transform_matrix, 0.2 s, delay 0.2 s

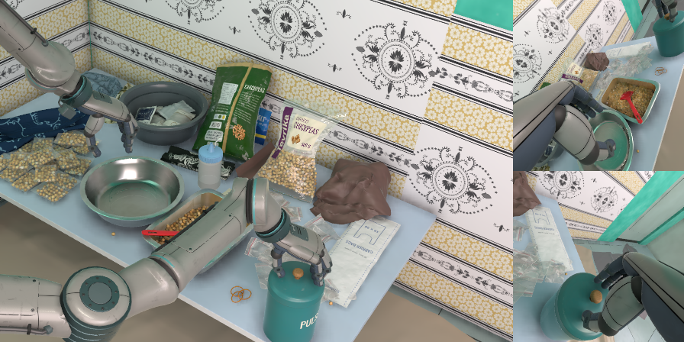R 757 -136 163, 3 1 -100, 95 -30 2, 48, tips 15 16 122, 22 79 123, 4 79 123, -12 80 119, -28 80 107. L 498 216 266, 0 0 -100, -100 0 0, 48, tips 15 -16 122, 21 -79 123, 4 -79 123, -13 -79 119, -27 -81 107. Camera 224 -919 1095, 38 70 -60, 91 -41 9
right matrix: 0.300 0.954 0.027 0.757 0.954 -0.300 0.013 -0.136 0.021 0.022 -1.000 0.163; gripper: 0.048; thumb: 0.015 0.016 0.122; index: 0.022 0.079 0.123; middle: 0.004 0.079 0.123; ring: -0.012 0.080 0.119; little: -0.028 0.080 0.107
left matrix: -0.001 -1.000 -0.001 0.498 -1.000 0.001 -0.003 0.216 0.003 0.001 -1.000 0.266; gripper: 0.048; thumb: 0.015 -0.016 0.122; index: 0.021 -0.079 0.123; middle: 0.004 -0.079 0.123; ring: -0.013 -0.079 0.119; little: -0.027 -0.081 0.107

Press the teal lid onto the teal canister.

right matrix: 0.300 0.954 0.027 0.758 0.954 -0.300 0.013 -0.136 0.021 0.022 -1.000 0.166; gripper: 0.049; index: 0.021 0.080 0.123; middle: 0.004 0.080 0.123; ring: -0.012 0.079 0.119; little: -0.028 0.081 0.107
left gripper: 0.049; middle: 0.004 -0.080 0.123; ring: -0.012 -0.079 0.119
